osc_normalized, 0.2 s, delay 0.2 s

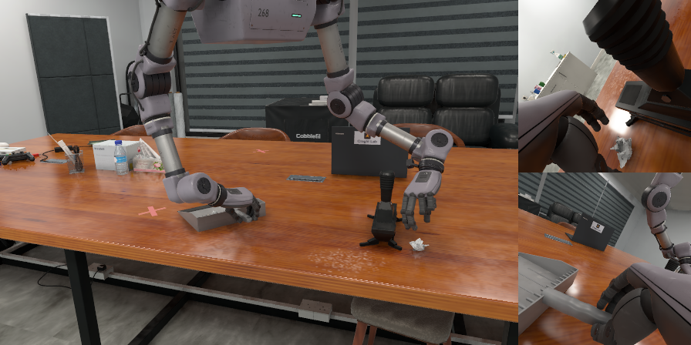R -82 5 807, -10 41 -91, 30 88 36, 20, tips 15 30 124, 22 64 125, 5 64 125, -12 62 122, -31 60 109. L 354 236 824, 19 -8 -98, 13 99 -6, 66, tips 15 -6 125, 24 -88 125, 5 -87 126, -11 -40 66, -27 -38 60. Base. Camera 724 -779 1257, -66 70 -27, 73 68 -4

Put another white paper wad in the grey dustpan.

[0.000, 0.000, 0.000, 0.000, 0.000, 0.000, 0.89, 0.000, 0.000, 0.000, 0.000, 0.000, 0.000, 0.000, 0.000, 0.000, 0.000, 0.000, 0.000, 0.000, 0.000, 0.000, 0.010, -0.014, -0.116, 0.000, 0.000, 0.000, -0.37, 0.000, 0.000, 0.000, 0.000, 0.000, 0.000, 0.000, 0.000, 0.000, 0.000, 0.000, 0.000, 0.000, 0.000, 0.000, 0.000, 0.000, 0.000]
